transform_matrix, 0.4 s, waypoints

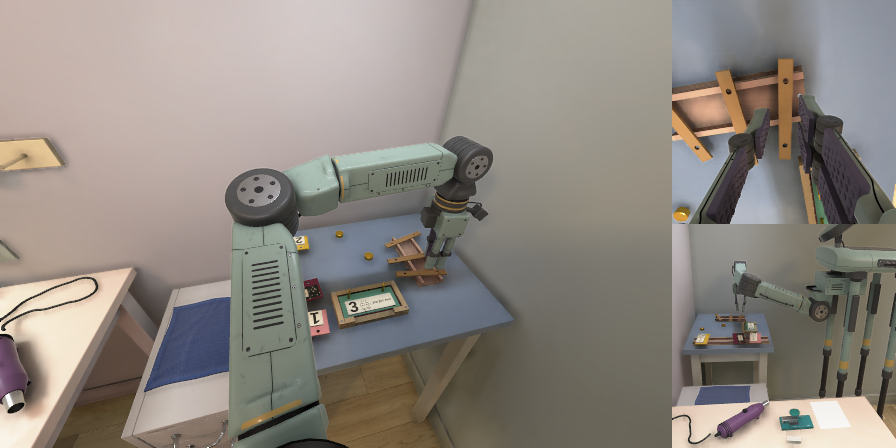R 609 -345 76, 0 0 -100, -99 17 0, 26. Base. Camera 241 -20 499, 78 -18 -60, -23 -97 0
matrix: -0.166 -0.986 0.001 0.609 -0.986 0.166 0.000 -0.345 0.000 -0.001 -1.000 0.076; gripper: 0.026
base: 0.000 0.000 0.000

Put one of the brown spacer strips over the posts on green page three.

matrix: -0.166 -0.986 0.001 0.611 -0.986 0.166 -0.001 -0.328 0.001 -0.001 -1.000 0.035
